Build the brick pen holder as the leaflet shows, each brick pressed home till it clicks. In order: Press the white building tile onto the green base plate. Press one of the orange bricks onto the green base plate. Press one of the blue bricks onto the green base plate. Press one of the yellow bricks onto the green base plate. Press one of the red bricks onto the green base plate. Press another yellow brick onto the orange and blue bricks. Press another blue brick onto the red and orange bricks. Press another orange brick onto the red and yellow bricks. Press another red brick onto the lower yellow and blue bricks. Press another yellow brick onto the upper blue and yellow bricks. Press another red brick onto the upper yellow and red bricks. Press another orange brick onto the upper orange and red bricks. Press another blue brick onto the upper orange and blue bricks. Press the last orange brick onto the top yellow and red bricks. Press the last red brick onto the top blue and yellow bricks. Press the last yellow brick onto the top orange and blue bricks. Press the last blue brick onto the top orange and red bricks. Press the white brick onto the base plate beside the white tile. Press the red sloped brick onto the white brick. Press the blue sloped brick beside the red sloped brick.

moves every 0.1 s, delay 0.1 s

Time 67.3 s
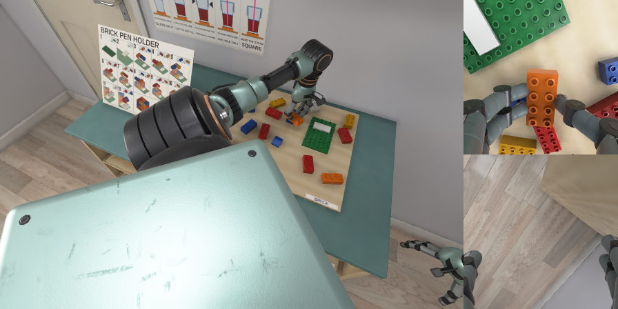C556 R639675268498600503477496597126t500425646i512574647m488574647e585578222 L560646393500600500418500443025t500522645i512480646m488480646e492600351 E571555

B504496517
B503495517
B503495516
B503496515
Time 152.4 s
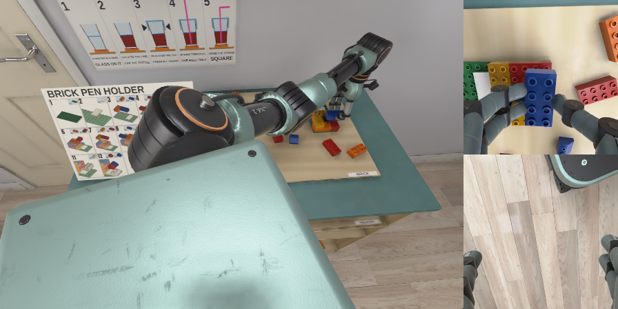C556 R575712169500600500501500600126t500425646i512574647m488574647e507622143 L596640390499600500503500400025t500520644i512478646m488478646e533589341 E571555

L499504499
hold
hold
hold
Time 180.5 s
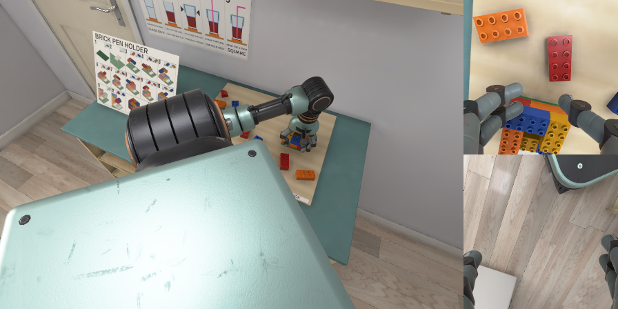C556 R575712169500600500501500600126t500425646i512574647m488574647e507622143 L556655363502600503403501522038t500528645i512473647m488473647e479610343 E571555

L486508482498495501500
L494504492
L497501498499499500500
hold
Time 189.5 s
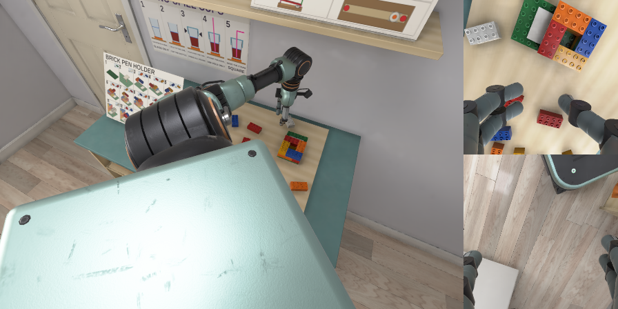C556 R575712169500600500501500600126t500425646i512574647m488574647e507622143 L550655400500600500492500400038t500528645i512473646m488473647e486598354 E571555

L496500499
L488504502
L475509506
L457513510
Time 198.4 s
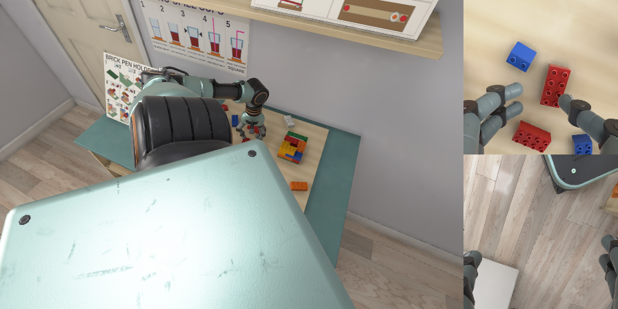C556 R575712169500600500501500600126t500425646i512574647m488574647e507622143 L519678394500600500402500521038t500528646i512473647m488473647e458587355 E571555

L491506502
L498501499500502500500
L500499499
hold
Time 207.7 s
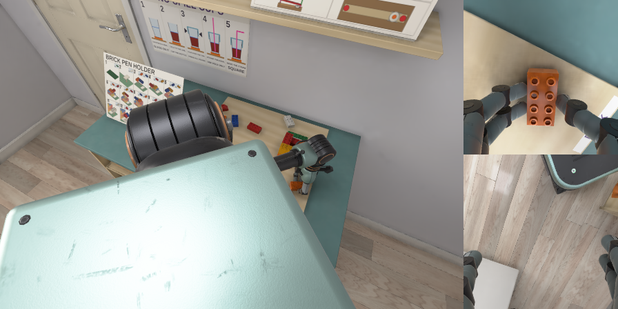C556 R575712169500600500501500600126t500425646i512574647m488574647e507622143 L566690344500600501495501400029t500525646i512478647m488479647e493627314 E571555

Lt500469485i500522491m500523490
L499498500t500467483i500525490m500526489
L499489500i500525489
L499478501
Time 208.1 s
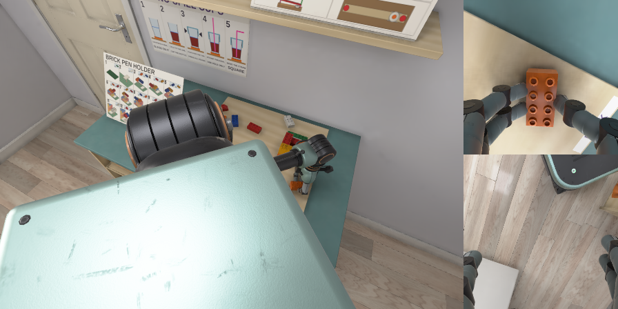C556 R575712169500600500501500600126t500425646i512574647m488574647e507622143 L566689344500600501495501400025t500521644i512479646m488479647e492627314 E571555

L501470509500502500500m500527488
L502467520500505500500
L505466539500510500500
L507469554500513500500
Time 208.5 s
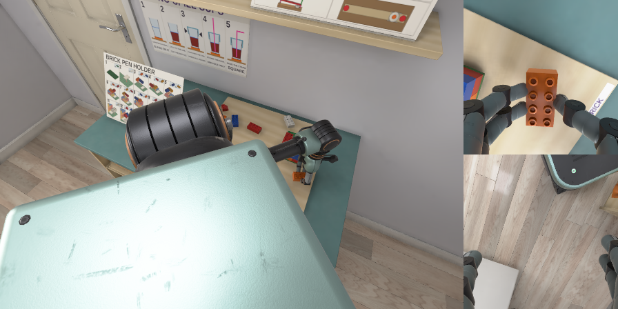C556 R575712169500600500501500600126t500425646i512574647m488574647e507622144 L567676350500600501490501401025t500521644i512479646m488479647e493625320 E571555

L508478560500514500500
L508485560500515500500
L507491559500515500500
L507496554500514500500
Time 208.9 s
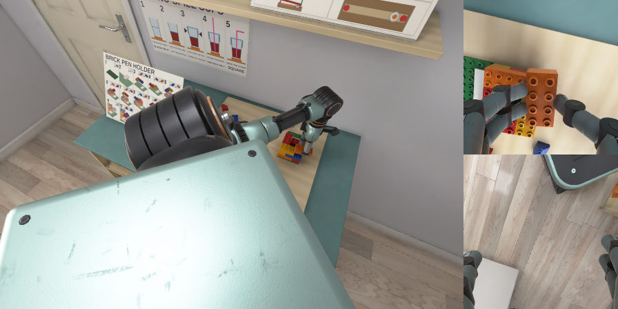C556 R575712169500600500501500600126t500425646i512574647m488574647e507622143 L571668375500600500469500405025t500521644i512479646m488479647e500615335 E571555

L505502540501511500500
L503504525501507499500
L500506511
L499506502
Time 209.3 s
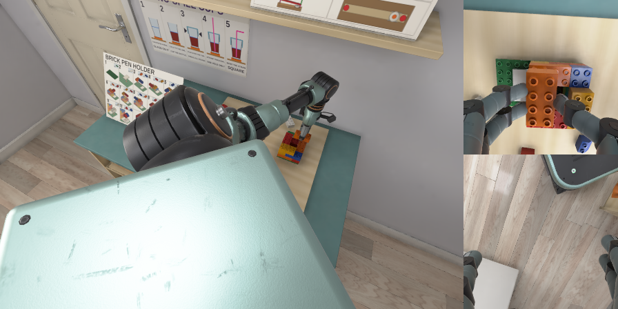C556 R575712169500600500501500600126t500425646i512574647m488574647e507622143 L573669391501600500456500410025t500521644i512479646m488479647e509606342 E571555

L499504499501500500500
hold
L500499499501500500500
hold
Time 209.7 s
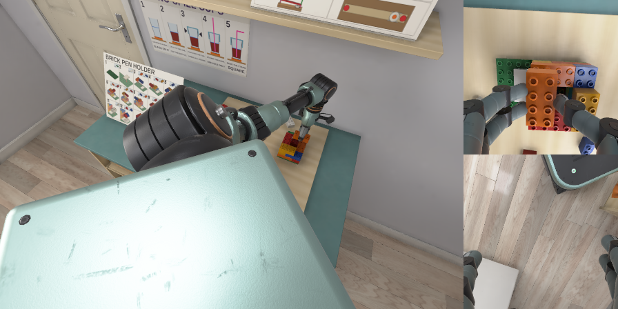C556 R575712169500600500501500600126t500425646i512574647m488574647e507622143 L573671391501600500456501410025t500521644i512479646m488479647e510606342 E571555

hold
L499503499501500499500
L499507499502500498500
L499510499
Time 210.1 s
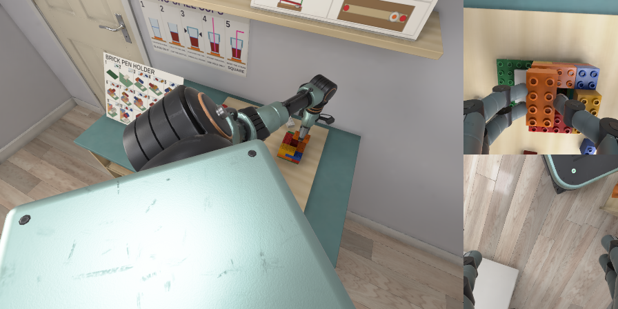C556 R575712169500600500501500600126t500425646i512574647m488574647e507622143 L573672391501600502456502410025t500521644i512479646m488479647e510607341 E571555

L498511500
L498509500
L498506500
L499504499
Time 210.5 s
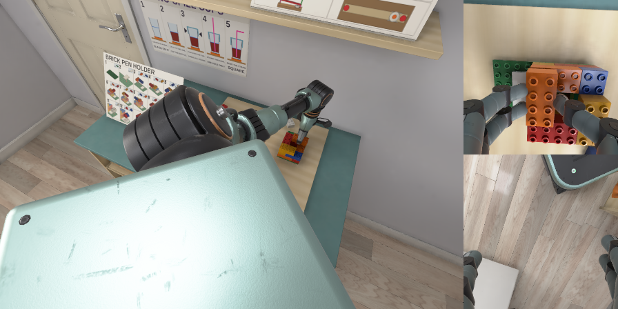C556 R575712169500600500501500600126t500425646i512574647m488574647e507622143 L573677391502600503456503410025t500521644i512479646m488479647e510608340 E571555

L499504499
L499506499
L499511499501500500500
L499515499501500500500t500469485i500526489
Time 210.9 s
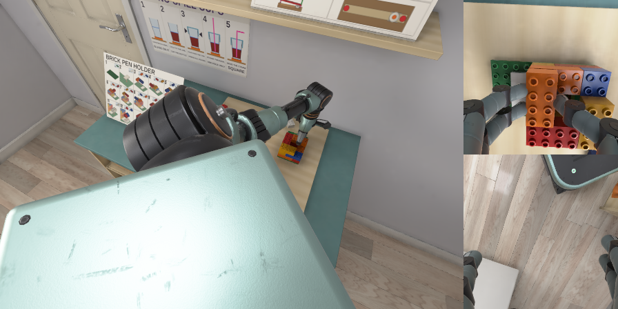C556 R575712169500600500501500600126t500425646i512574647m488574647e507622144 L573678392502600503456504410025t500521644i512479646m488480646e511608341 E571555

L499519499501500500500i500525490m500526489
L499518500501500500500
L499517500501500500500
L499517500501500500500
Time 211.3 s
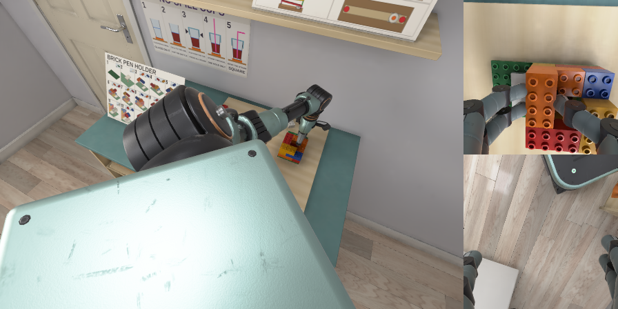C556 R576712170500600500501500600126t500425646i512574647m488574647e508622145 L574679393503600506456507411025t500521644i512479646m488479646e512608341 E571555

hold
hold
L499511500499500501500t500476490i500520493m500521492
L499504500498500501500t500492497i500507498m500507498
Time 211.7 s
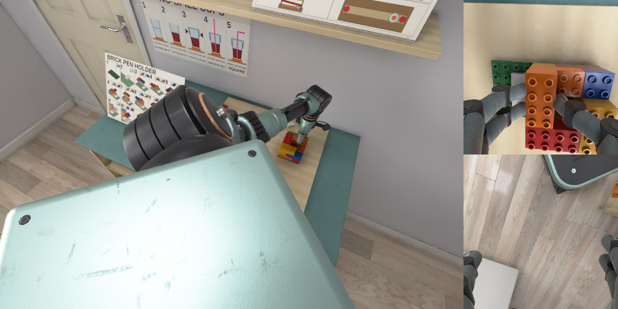C556 R576712170500600500501500600126t500425646i512574647m488574647e508622145 L574679393504600506456507411025t500521643i512479646m488479646e511609341 E571555

L500501501497500501500t500501500i500499500m500499500
L500499500498500501500t500502500i500498500m500498500
L499497499t500502500i500497500m500497500
L499495499i500497500m500497500
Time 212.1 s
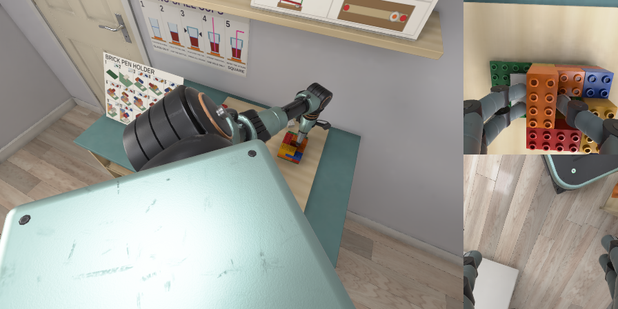C556 R575712169500600500501500600126t500425646i512574647m488574647e507622143 L573679391502600503455503411030t500524644i512477646m488477646e510608340 E571555

L499485500t500501500
L498477500500501500500
L493477498500508500500i500498500m500498500
L487482497499517500500t500502501m500498500
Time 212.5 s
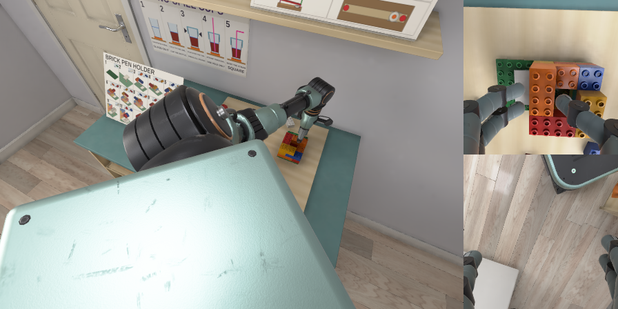C556 R575712169500600500501500600126t500425646i512574647m488574647e507622143 L572672391502600503454504411033t500525644i512475646m488475646e509608341 E571555

L478487495499532500500m500498500
L470491493500545500500t500503501
L465495492500552501500
L465498492499553501500
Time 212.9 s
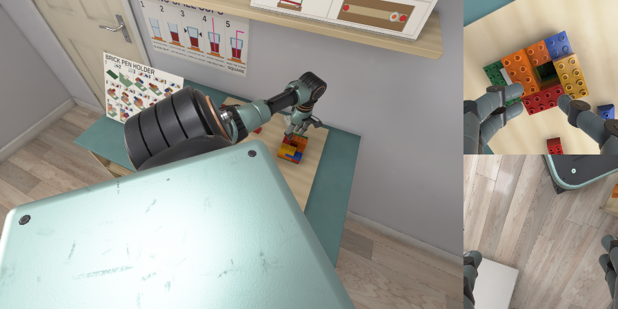C556 R575712169500600500501500600126t500425646i512574647m488574647e507622143 L562668389503600502415504447037t500527645i512473646m488473647e496609344 E571555

L467500493499552501500
L467502493500552501500
L467505492500552501500
L466506492500552501500
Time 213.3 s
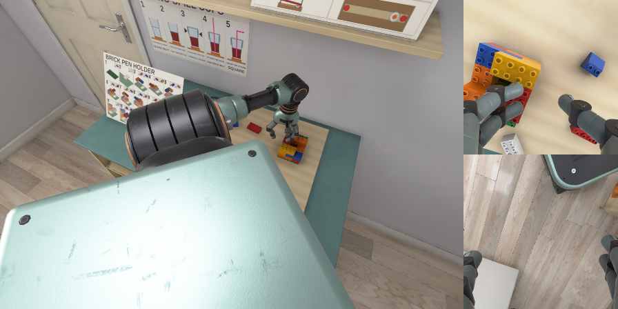C556 R575712169500600500501500600126t500425646i512574647m488574647e507622143 L548668386502600500402502521038t500528645i512473646m488473647e479605348 E571555

L465507492500553500500
L466509492500552500500
L465512492500553501500
L466513492500553501500
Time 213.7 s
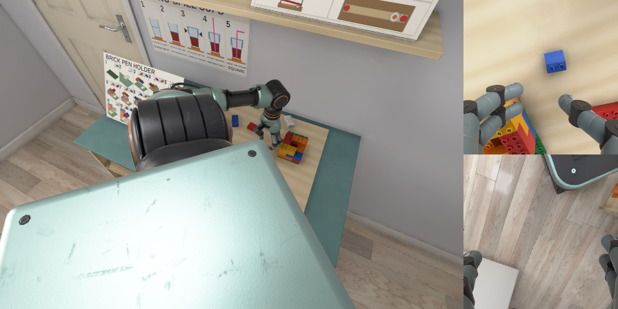C556 R575712169500600500501500600126t500425646i512574647m488574647e507622143 L534673383501600499445501583038t500528645i512473646m488473647e465597351 E571555

L467513492500552500500
L470513493500547500500
L477512494500537500500
L486509496500522500500
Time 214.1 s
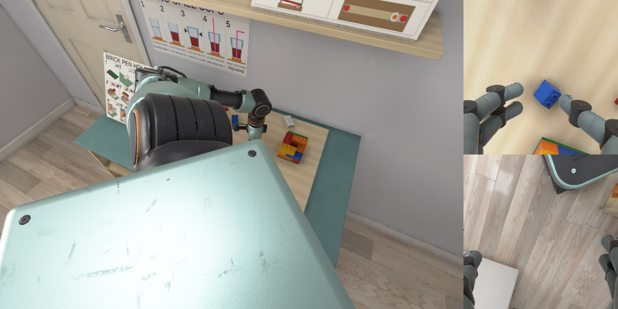C556 R575712169500600500501500600126t500425646i512574647m488574647e507622143 L521679380500600500514500599038t500528645i512473646m488473647e455586354 E571555

L493505497500511500500
hold
hold
hold
hold
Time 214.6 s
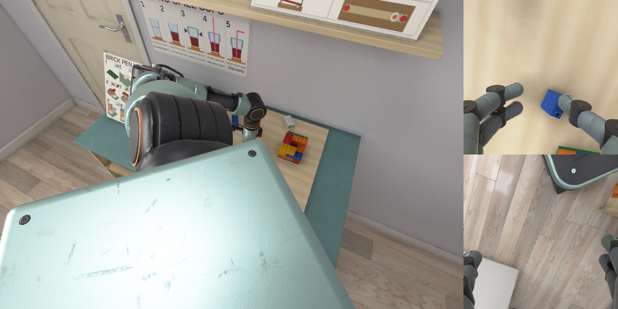C556 R575712169500600500501500600126t500425646i512574647m488574647e507622143 L518681379500600500528500596038t500528645i512473646m488473647e453584354 E571555

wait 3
B498503500
B491510500
B481521500
B472531500
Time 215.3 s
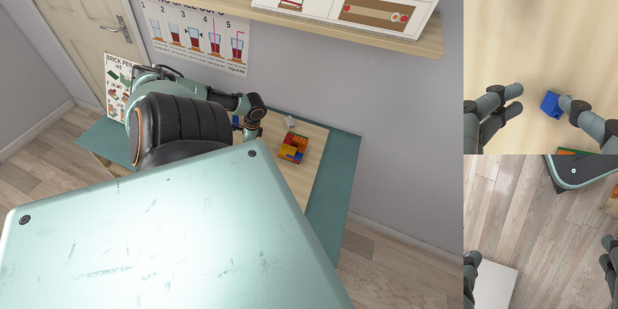C556 R574712170499600500501500600126t500425646i512574647m488574647e506622144 L517681380499600500528500596038t500528645i512473646m488473647e451584355 E571555

L494500502 B466539499
B461544499
B460545500
B461543500
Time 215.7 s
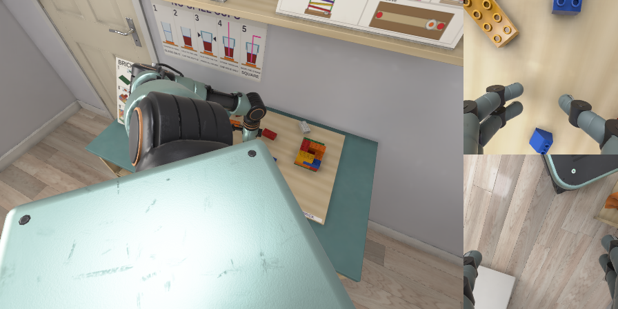C556 R575712169500600500501500600126t500425646i512574647m488574647e507622143 L518681379500600500528500596038t500528645i512473646m488473647e453584354 E571555

B465540500
B472531499
B480522500
B489512500
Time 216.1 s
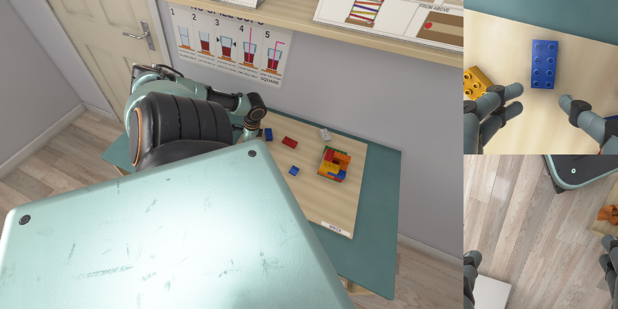C556 R576711169500600500501500600126t500425646i512574647m488574647e509622142 L519681379500600499528500596038t500528645i512473646m488473647e455584353 E571555

hold
hold
hold
hold
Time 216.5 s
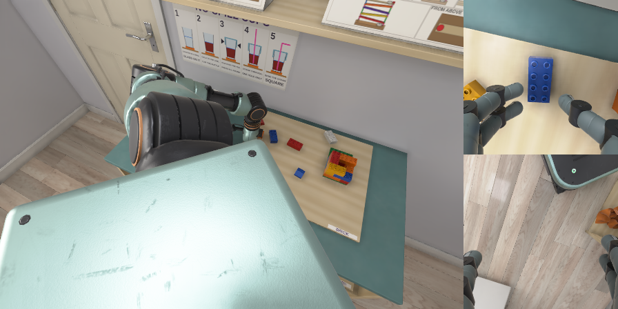C556 R576712169500600500501500600126t500425646i512574647m488574647e508622143 L519681379500600500528500596038t500528645i512473646m488473647e453584354 E571555

hold
hold
hold
hold
